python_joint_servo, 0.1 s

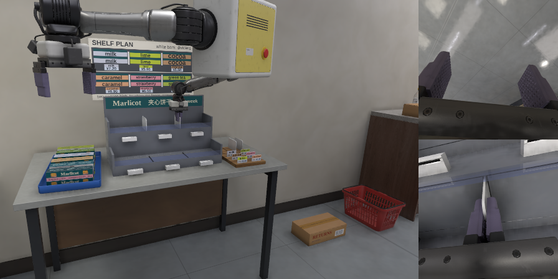R joints 62 41 -90 98 -114 75 -93, 487 -204 228, 0 0 -100, 46 89 0, 2. L joints 91 33 91 124 90 88 23, 48 623 464, 0 0 -100, 0 -100 0, 94. Torso joints 565. Base. Camera -615 951 529, 59 -77 -25, -79 -61 3
right.servo_j([1.078, 0.722, -1.575, 1.704, -1.989, 1.301, -1.621])
right.gripper.move(0.002)
left.servo_j([1.590, 0.583, 1.590, 2.157, 1.574, 1.537, 0.401])
left.gripper.move(0.094)
torso.move(0.565)
base.move(0.000, 0.000, 0.000)

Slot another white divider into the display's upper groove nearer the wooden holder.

right.servo_j([1.077, 0.721, -1.576, 1.704, -1.992, 1.300, -1.620])
right.gripper.move(0.017)
